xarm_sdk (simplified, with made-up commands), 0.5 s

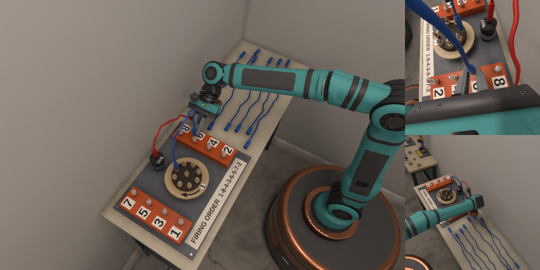R 735 -61 118, 23 60 -76, 93 -36 0, 16. Camera 625 523 1014, 8 -53 -84, -98 -17 2
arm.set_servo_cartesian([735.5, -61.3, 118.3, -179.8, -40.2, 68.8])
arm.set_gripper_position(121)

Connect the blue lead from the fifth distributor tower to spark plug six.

arm.set_servo_cartesian([735.8, -61.0, 107.0, -179.8, -40.2, 68.8])
arm.set_gripper_position(1)
